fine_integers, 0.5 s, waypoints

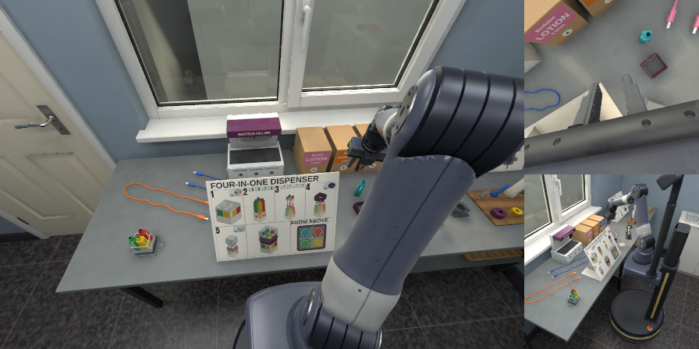R 497 -227 241, 27 -3 -96, -28 -96 -5, 30. Base. Head -6 49. Camera 19 145 774, 66 -7 -75, -10 -99 0
49656,-22691,24146,-30731,4537,-4228,3038,0,0,0,-1007,8504

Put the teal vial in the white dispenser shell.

51985,-33394,13898,-30644,-1529,-5906,3038,8,-25,-1,-1018,8500
